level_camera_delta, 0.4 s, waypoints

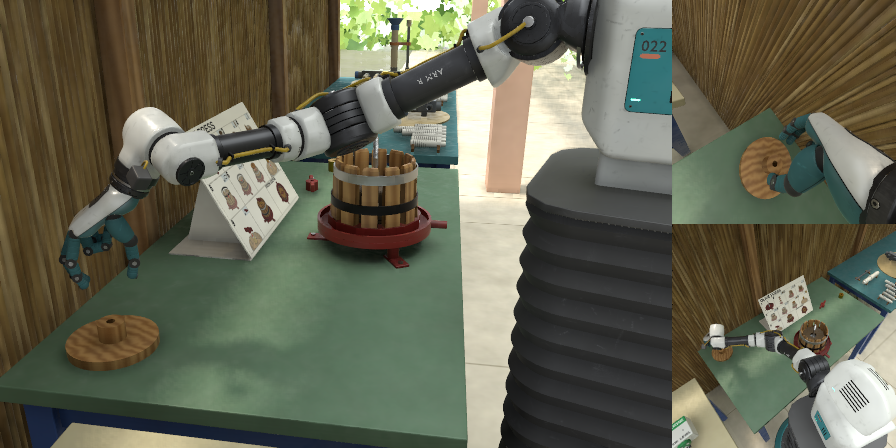R -345 411 853, 8 100 3, -98 8 -20, 55, tips 15 13 124, 23 82 126, 6 83 126, -10 40 66, -22 39 59. Base. Camera 560, 0 36 93, 100 0 0

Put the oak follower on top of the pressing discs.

R485529528498534509503t500497500i500501500m500501500r500500500l500500500 B500500500
